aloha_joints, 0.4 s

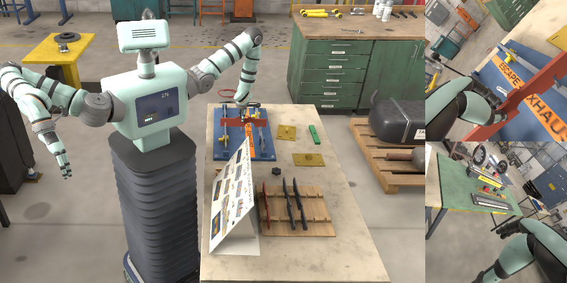R joints 73 147 -63 134 135 -62 26, 256 -428 436, 0 0 -100, 100 0 0, 81, tips 13 -10 103, 18 89 104, 3 90 105. L joints -11 123 -77 135 57 -45 -150, -39 537 121, 8 -3 -100, 84 -54 8, 1, tips 12 -32 105, 17 -44 105, 2 -46 105. Torso joints 400. Base. Camera 1257 -578 1151, -67 48 -57, 58 82 0
[-0.199, 2.153, -1.348, 2.350, 1.001, -0.792, -2.616, 0.01, 0.012, -0.032, 0.105, 0.017, -0.044, 0.105, 0.002, -0.046, 0.105, 1.274, 2.562, -1.104, 2.337, 2.359, -1.075, 0.452, 1.00, 0.013, -0.010, 0.103, 0.018, 0.089, 0.104, 0.003, 0.090, 0.105, 0.400, 0.000, 0.000, 0.000]

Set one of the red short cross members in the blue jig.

[-0.199, 2.134, -1.342, 2.343, 1.004, -0.811, -2.604, 0.00, 0.015, -0.058, 0.093, 0.016, -0.026, 0.095, 0.003, -0.039, 0.101, 1.274, 2.562, -1.106, 2.336, 2.358, -1.074, 0.451, 1.00, 0.013, -0.010, 0.103, 0.018, 0.089, 0.104, 0.003, 0.090, 0.105, 0.400, 0.000, 0.000, 0.000]
